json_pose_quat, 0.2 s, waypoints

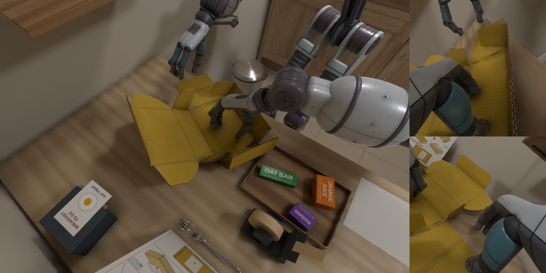R 580 -151 858, 30 9 -95, 91 26 31, 62, tips 21 17 153, 30 99 155, 6 99 154. L 580 118 804, 24 7 -97, -37 93 -2, 58, tips 21 -19 153, 29 -98 154, 6 -97 155. Base. Camera 874 419 1381, -30 -46 -84, -84 55 0
{"right": {"position": [0.580, -0.151, 0.858], "rotation": [0.095, 0.594, 0.789, 0.125], "gripper": 0.062, "thumb": [0.021, 0.017, 0.153], "index": [0.030, 0.099, 0.155], "middle": [0.006, 0.099, 0.154]}, "left": {"position": [0.580, 0.118, 0.804], "rotation": [0.124, -0.189, 0.974, 0.012], "gripper": 0.058, "thumb": [0.021, -0.019, 0.153], "index": [0.029, -0.098, 0.154], "middle": [0.006, -0.097, 0.155]}, "base": [0.000, 0.000, 0.000]}

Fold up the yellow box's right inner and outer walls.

{"right": {"position": [0.583, -0.152, 0.855], "rotation": [0.094, 0.594, 0.789, 0.124], "thumb": [0.022, 0.017, 0.153], "index": [0.030, 0.099, 0.154]}, "left": {"position": [0.583, 0.116, 0.802], "rotation": [0.125, -0.189, 0.974, 0.012], "gripper": 0.060, "thumb": [0.022, -0.022, 0.153], "index": [0.033, -0.110, 0.155]}, "base": [0.000, 0.000, -0.002]}
